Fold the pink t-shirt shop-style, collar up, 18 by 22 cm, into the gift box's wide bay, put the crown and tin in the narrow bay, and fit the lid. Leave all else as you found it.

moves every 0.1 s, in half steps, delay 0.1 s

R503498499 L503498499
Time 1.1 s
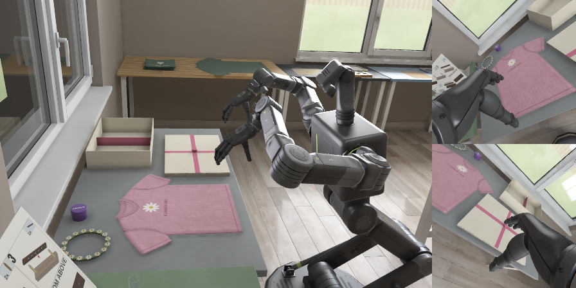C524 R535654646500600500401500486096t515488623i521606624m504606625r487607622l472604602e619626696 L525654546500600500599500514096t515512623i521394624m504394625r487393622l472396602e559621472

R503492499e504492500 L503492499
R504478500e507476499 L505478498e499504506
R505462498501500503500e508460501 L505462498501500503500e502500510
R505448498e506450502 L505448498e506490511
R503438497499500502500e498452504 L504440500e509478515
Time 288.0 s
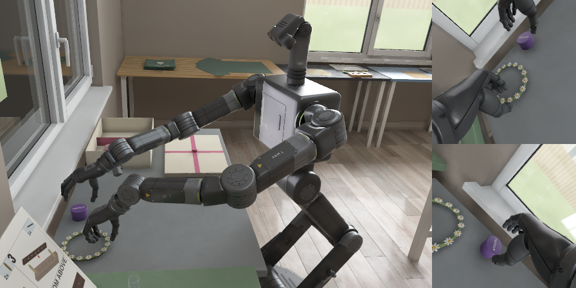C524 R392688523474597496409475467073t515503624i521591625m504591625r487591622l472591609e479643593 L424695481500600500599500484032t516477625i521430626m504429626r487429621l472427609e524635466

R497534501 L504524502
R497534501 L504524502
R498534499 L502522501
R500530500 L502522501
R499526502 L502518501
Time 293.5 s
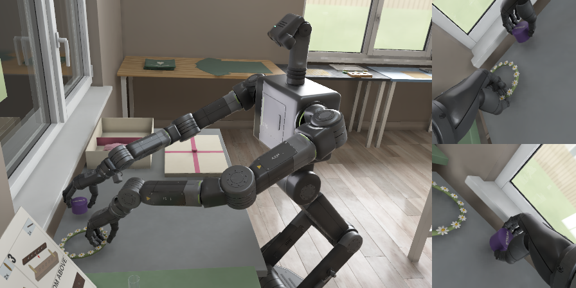C524 R392694523474597496409475467051t515515625i521581625m504582625r488576622l473579610e480644591 L424698482500600500599500484011t516465623i521439625m504439624r488437622l472441609e525636467

R506484507500498500500 L503484503499494502500e500490489
R512468512500494500500 L504468506500490504500
R515454520500492500500 L506454507500488504500
R518450519500492500500 L507452509501488503500
R519452521500494500500 L507452509501488503500
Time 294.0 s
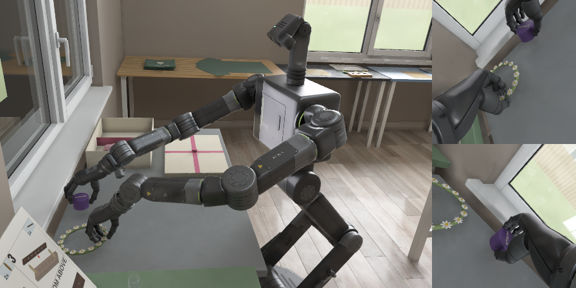C524 R393689525474597496410475464051t515515625i521581625m504582625r488576622l473579610e479644597 L424693482498600500599502489011t516465623i521439625m504439624r488437622l472441609e526634463

R520456524500494500500 L506454511501488503500
R522462529500492500500 L505460513499484502500
R525466533500490500500 L504466517499480502500
R532470538500490500500 L506470522499478502500
R534472543501490498500e503492564 L507470525499478502500
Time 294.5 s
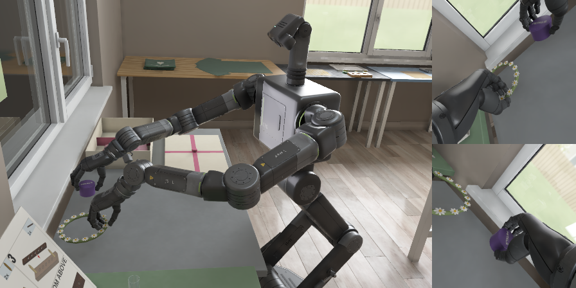C524 R398680531474596494413474458051t515515625i521581625m504582625r488576622l473579610e478643609 L425683485496600500600504502011t516465623i521439625m504439624r488437622l472441609e526631460

R538474549501490498500e505490570 L505470528499478502500
R539472552500490500500 L504472530499478502500
R542476553500490500500 L506474531499478502500
R541476555500490500500 L505474533499478502500
R543478556501490498500 L505476533499478502500
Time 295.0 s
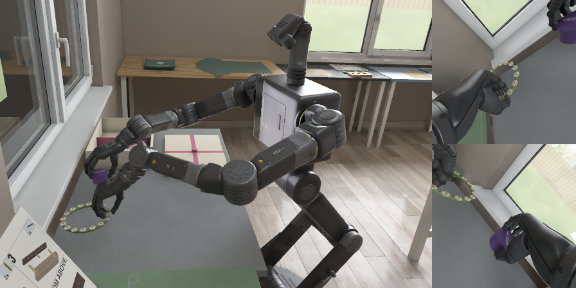C524 R408673544475596492417474450051t515515625i521581625m504582625r488576622l473579610e481642630 L426676493495600498597505523011t516465623i521439625m504439624r488437622l472441609e523629464

R543480556501490498500 L505476533500478500500
R542480553500488500500 L506478531500478500500
R539480550500490500500 L505480528499478502500
R537482545500490500500 L506482527499478502500e484488528
R533484540501490498500 L505484524499478502500e484488528
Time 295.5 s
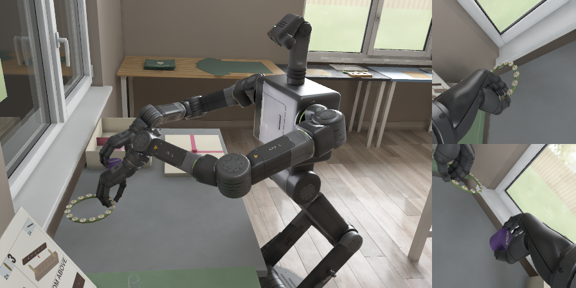C524 R417669556476596490421474444051t515515625i521581625m504582625r488576622l473579610e486639643 L427672500495600497592506539011t516465623i521439625m504439624r488437622l472441609e520628469

R526486535500490500500 L505484519499478502500e484488528
R521488527500490500500 L504488517500480500500
R515492515 L503490508500486500500
L503496503t502493499i499506498r499500500
hold
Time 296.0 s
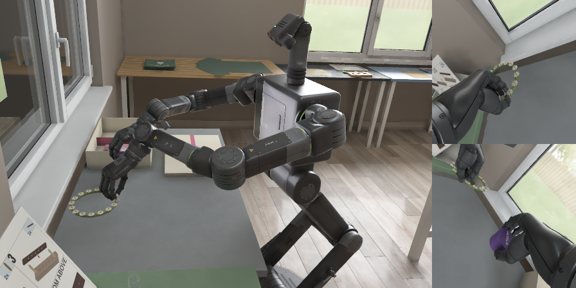C524 R423666564477596488426474438051t515515625i521581625m504582625r488576622l473579610e490635653 L427669505494600496584507554011t516465623i521439625m504439624r488437622l472441609e517626475

hold
hold
Lt501493498i500507498m500502500r500502499l500501500
hold
B500496498
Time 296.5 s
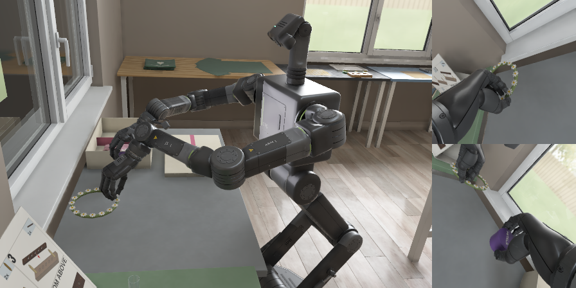C524 R423667564477597488426475438051t515515625i521581625m504582625r488576622l473579610e490635653 L427669505494600496584507554011t517464624i521438625m504439625r487437622l472442609e517626475

Li500508498r501500500 B500490493
Rt502510499i500493500m500499501 B500482488
B500475483
B500468479
B500461475
